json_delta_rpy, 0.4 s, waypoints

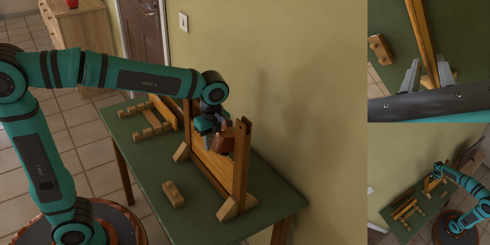R 568 90 869, 0 1 -100, 91 41 0, 28. Base. Camera 464 -731 1585, 1 80 -60, 100 -6 -5

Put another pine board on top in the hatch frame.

{"arm": {"position": {"x": -14.0, "y": -5.4, "z": 59.4}, "rotation": {"roll": 0.1, "pitch": 0.1, "yaw": 0.0}}}
